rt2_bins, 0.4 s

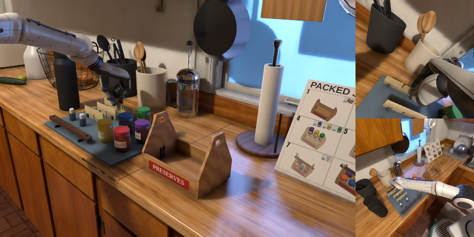R 716 509 69, 10 3 -99, 96 24 10, 2, tips 21 49 177, 22 83 178, 8 62 106, -14 57 94, -30 56 85. Base. Camera 392 -695 495, 42 82 -38, 89 -45 2

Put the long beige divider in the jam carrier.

0 128 128 120 128 128 126 251 128 128 128 128 128 128 128 128 128 128 128 128 128 128 128 128 128 128
